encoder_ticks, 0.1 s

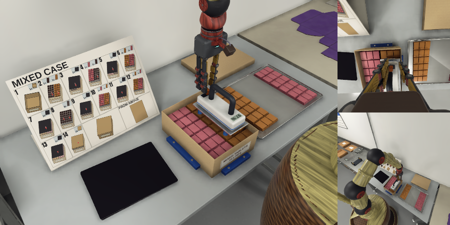R joints 3 14 39 94 0 33 -3, 549 -27 161, -1 0 -100, -1 -100 0, 32. Torso joints 367. Base. Camera -6 545 778, 58 -43 -69, -60 -80 -1
2082,2210,2489,3122,2048,2422,2017,32,367,0,0,2048

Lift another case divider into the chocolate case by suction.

2070,2189,2492,3142,2046,2418,2031,32,367,0,0,2048
